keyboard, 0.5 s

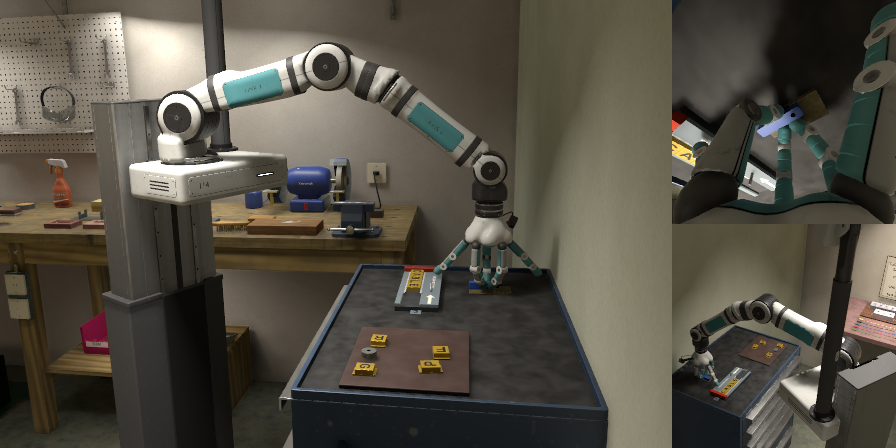R 321 453 1369, 0 100 0, -17 0 -99, 13, tips 0 -14 146, 111 -36 131, 8 12 146, -8 12 146, -109 -36 133. Camera 475, -1 22 97, 100 3 0

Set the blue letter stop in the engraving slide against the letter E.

> a5 r26 s1 x13 thumb 0 3 -1 index -7 2 5 middle -1 -3 -1 ring 0 -1 -1 little 8 3 7
